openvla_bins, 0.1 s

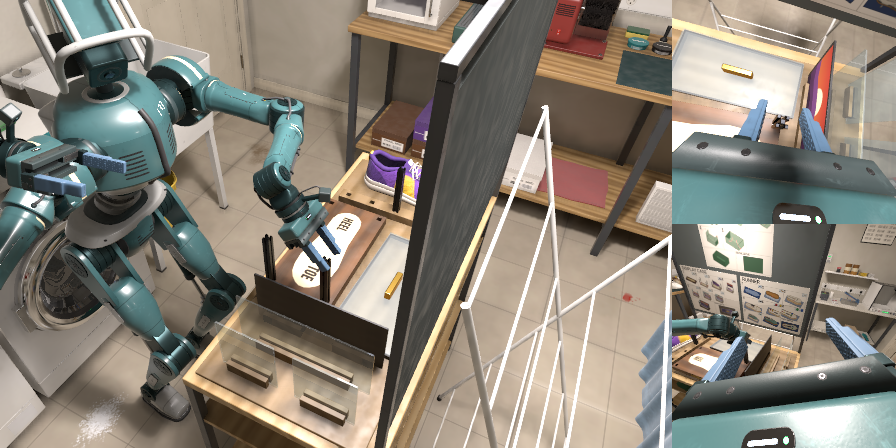R -383 -76 845, 98 21 -7, -15 39 -91, 110. L -15 72 1127, 55 77 33, -45 60 -66, 46. Base. Camera 1028, 2 -73 -69

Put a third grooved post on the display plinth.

128 128 128 128 128 128 255 133 112 128 129 128 128 107 128 128 128
